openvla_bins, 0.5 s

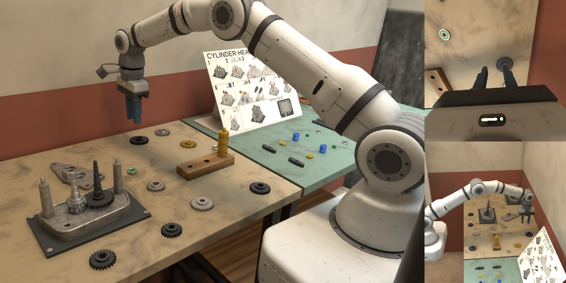R -237 -73 1062, -5 91 42, -62 -36 70, 34. Base. Camera 496, 6 -90 -42

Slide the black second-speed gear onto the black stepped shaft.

129 147 168 128 129 130 78 128 128 128
